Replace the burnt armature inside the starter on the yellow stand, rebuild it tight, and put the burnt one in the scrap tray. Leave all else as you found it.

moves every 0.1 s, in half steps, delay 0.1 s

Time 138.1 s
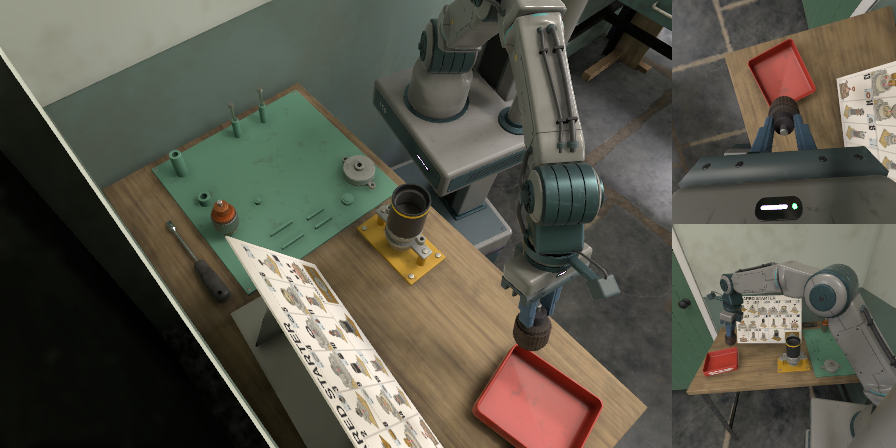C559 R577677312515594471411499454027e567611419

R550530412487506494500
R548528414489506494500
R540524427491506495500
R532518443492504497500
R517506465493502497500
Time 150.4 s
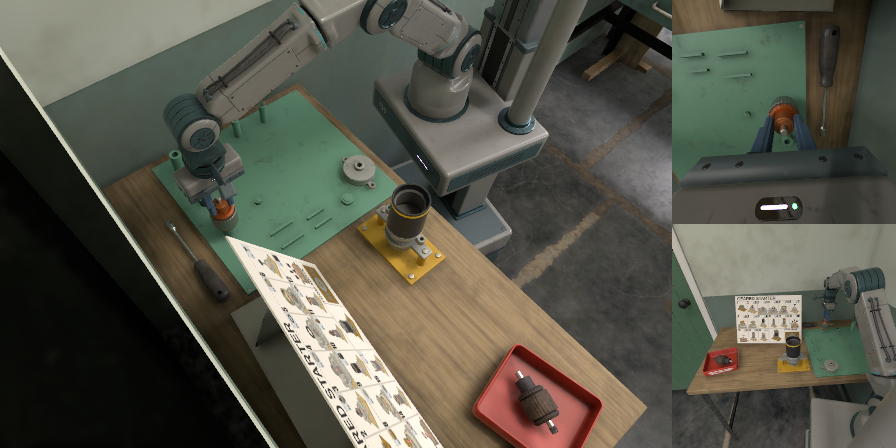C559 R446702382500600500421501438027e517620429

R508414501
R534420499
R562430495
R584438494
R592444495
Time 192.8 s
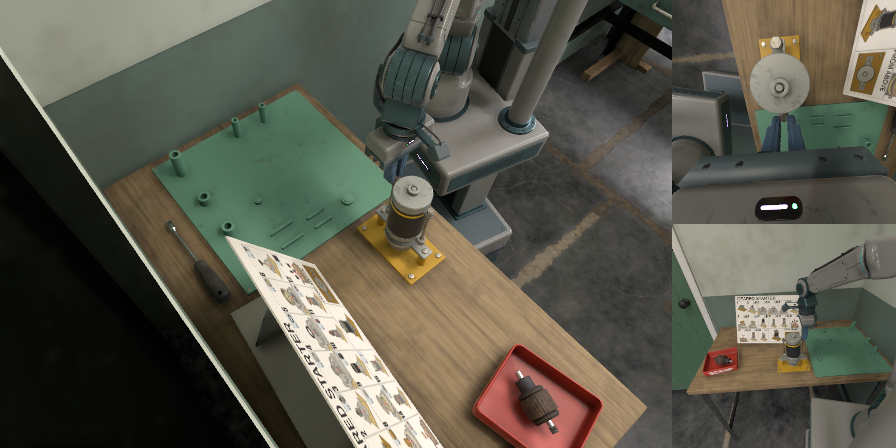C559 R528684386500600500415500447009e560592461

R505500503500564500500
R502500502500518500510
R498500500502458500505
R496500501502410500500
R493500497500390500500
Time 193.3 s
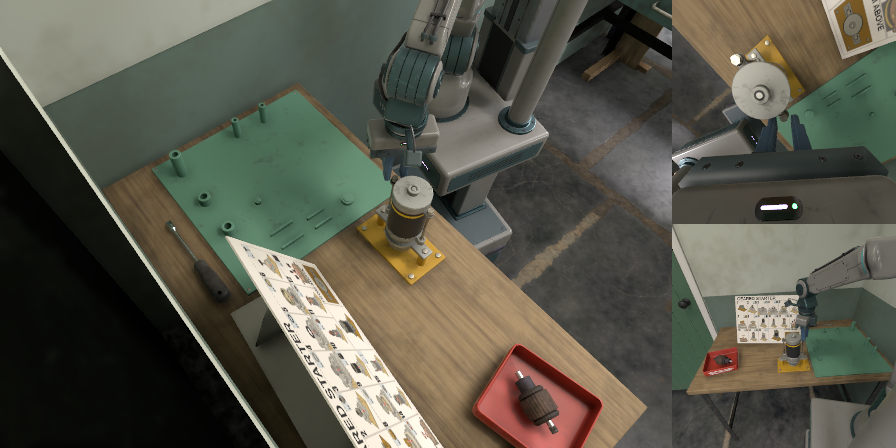C559 R528684386500600500402500480019e560592461

R493500497500386500500
R495500495500384500500
R497500494500400500486
R500500498500482500500
R503500504500568500500
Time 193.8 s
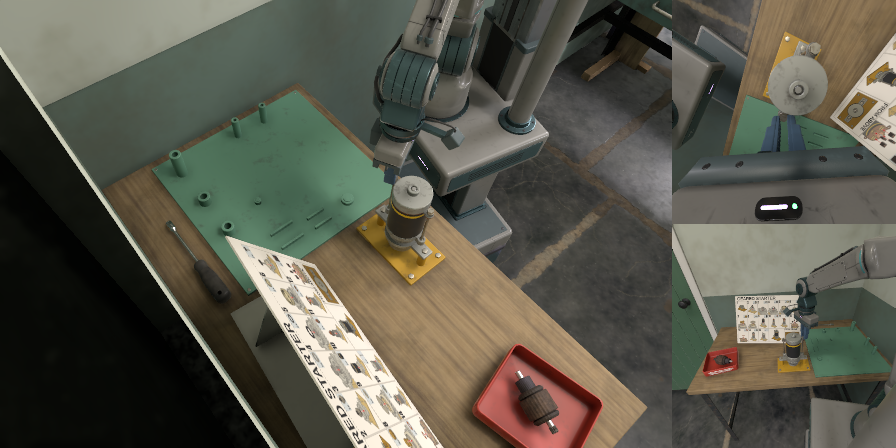C559 R527684385500600500466500406009e559592460

R505500505500608500500
R505500505500616498500
R507500503500612500500
R507500503500600500500
R504500501500564500500
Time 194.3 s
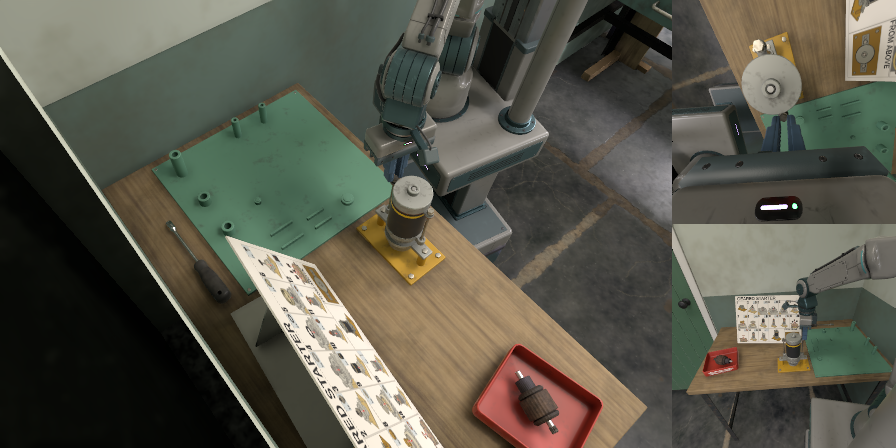C559 R528684386500600500406500466009e560592461

R502500500500520500510
R498500500500460500506
R496500499500410500500
R493500497500388500500
R493500497500386500500
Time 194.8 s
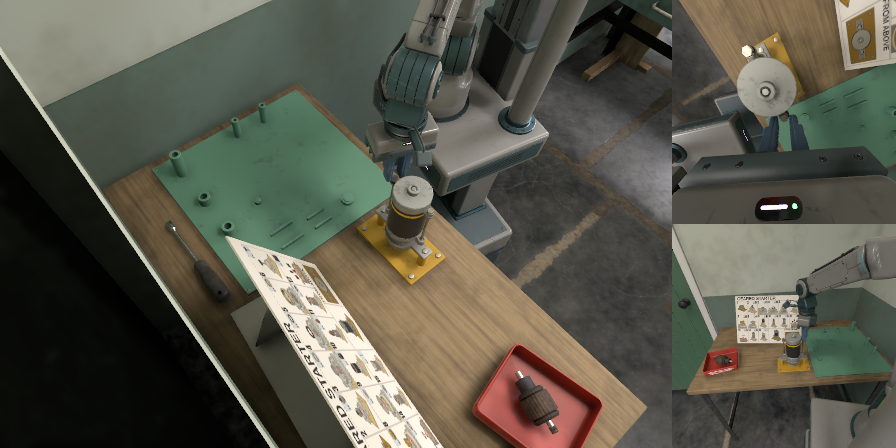C559 R528684386500600500408500461015e560592461

R495500495500386500500
R495500495500400500485
R500500498500480500500
R503500504500568500500
R505500505500608500500
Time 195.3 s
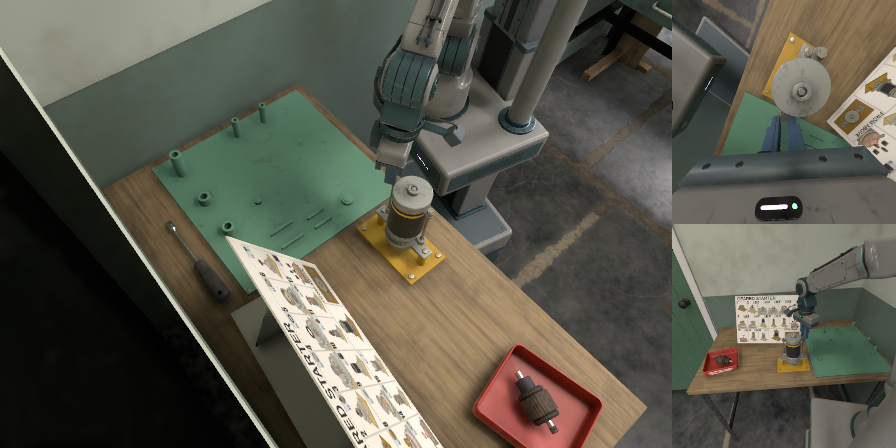C559 R527684385500600500462500407009e559592460

R505500505500616500500
R507500503500612500500
R507500503500602498500
R504500501500566498500
R502500502500518500510
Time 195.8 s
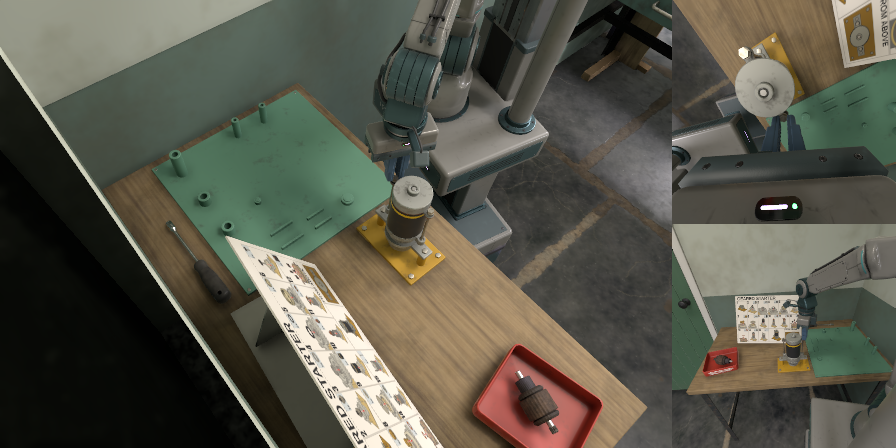C559 R528684386500600500401500484009e560592461

R498500500500458500505
R494500499500410500500
R493500497500390500500
R493500497500386500500
R495498495500384500500
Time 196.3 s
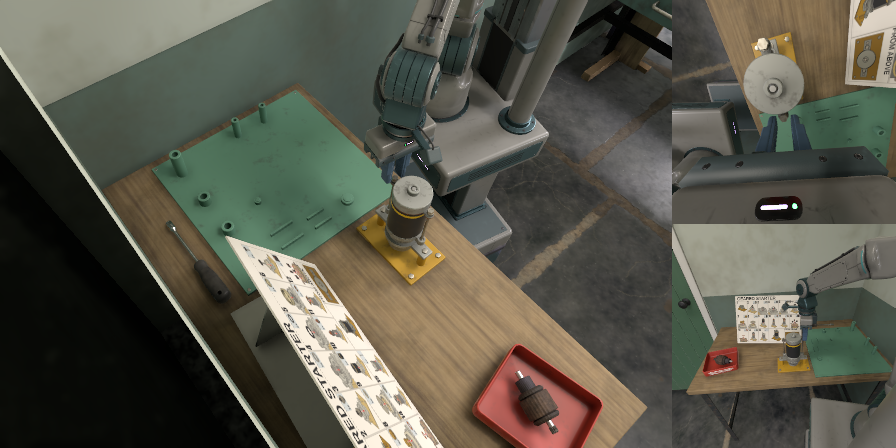C559 R528684386500600500418500443019e560592461

R497500494500400500486
R500500498500482500500
R503500504500570500500
R505500505500608500500
R507500505500614500500
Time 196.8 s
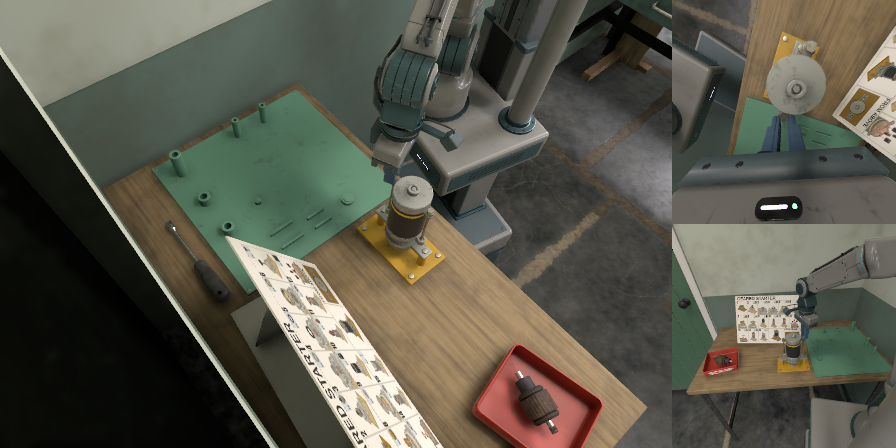C559 R527684385500600500445500416009e559592461

R507500503500614500500
R507500503500606500500
R504500501500566500500
R502500500500524500500
hold
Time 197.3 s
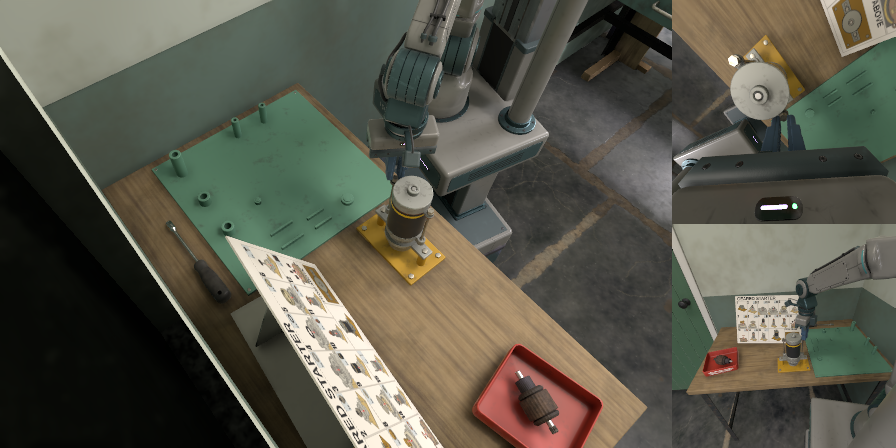C559 R528684386500600500400500494009e560592462

hold
R498500498500452500510
R494500499500402500505
R493500497500386500500
R493500497500386500500
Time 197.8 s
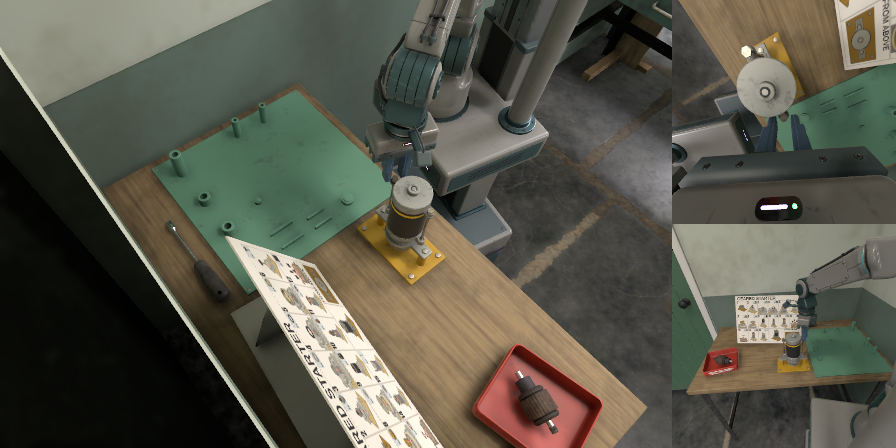C559 R528684386500600500408500461017e560592461

R495500495500386500500
R497500494500402500486
R500500500500482500500
R503500504500568500500
R505500505500608500500
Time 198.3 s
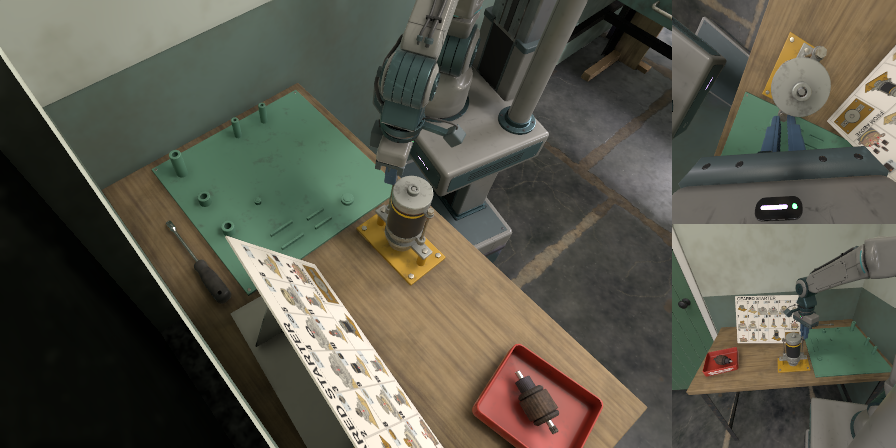C559 R527684385500600500461500408009e559592461

R505500505500614498500
R507500503500612498500
R507500503500602500500
R504500501500564500500
R502500502500518500510
